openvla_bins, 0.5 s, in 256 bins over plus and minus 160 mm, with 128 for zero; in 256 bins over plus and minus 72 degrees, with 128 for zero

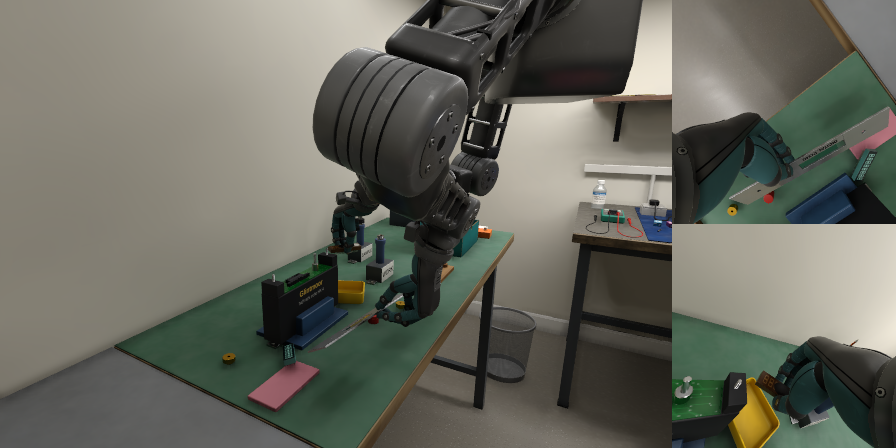R 20 53 984, -4 93 36, -41 -35 84, 16, tips 15 30 124, 24 61 125, 7 61 126, -11 43 56. L 88 156 742, -69 42 59, -45 -89 11, 0, tips 15 -41 124, 24 -53 126, 6 -53 124, -10 -43 56. Base. Camera 432, -1 -97 -24

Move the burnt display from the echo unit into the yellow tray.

130 165 138 129 132 130 1 128 128 128 128 128 128 128 128 128 128 128 128 128 128 128 128 128 128 1 128 128 128 128 128 128 128 128 128 128 128 128 128 128 128
